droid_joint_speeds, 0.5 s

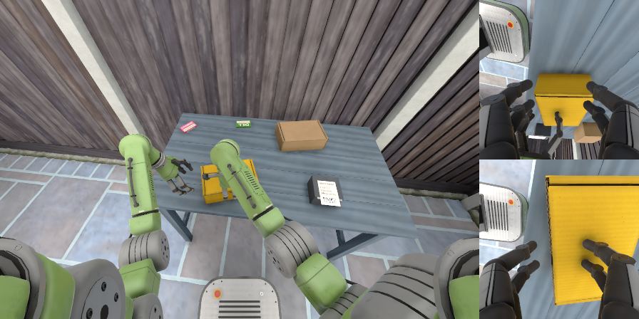R joints -32 -6 67 42 40 -122 63, 488 47 873, 9 1 -100, 98 18 9, 70, tips 18 -42 147, 18 45 146, -18 45 147, -18 -41 147. L joints 17 -8 55 65 87 -148 -115, 505 217 906, 8 -40 -91, 98 19 1, 84, tips 18 50 147, 18 -50 147, -18 -49 147, -18 50 147. Torso joints 717. Base. Head 0 52. Camera 107 1 1557, 61 0 -79, 0 -100 0

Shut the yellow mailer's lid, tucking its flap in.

[0.01, 0.07, -0.08, 0.00, 0.04, -0.03, 0.01, 0.46, 0.000, 0.000, 0.000, 0.000, -0.008, 0.001, 0.000, -0.005, 0.000, 0.000, 0.000, 0.000, 0.01, -0.01, 0.04, -0.03, 0.01, -0.01, 0.00, 0.34, 0.000, 0.000, 0.000, 0.000, 0.000, 0.000, 0.000, -0.001, -0.002, 0.000, 0.000, 0.000, -0.002, 0.000, 0.000, 0.000, 0.00, 0.00]
